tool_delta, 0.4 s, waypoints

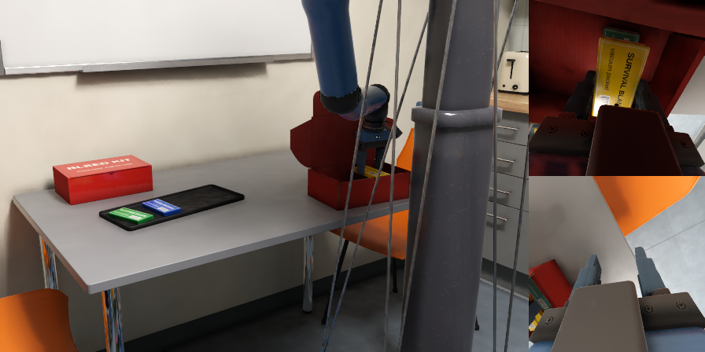R 531 389 1849, -7 97 25, 97 0 26, 50. L 321 451 1686, -3 100 6, 89 0 45, 57. Base. Camera 1265, 0 27 96, 100 0 0

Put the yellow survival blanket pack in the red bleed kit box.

R500499500 L502500550500500500511 B500500500
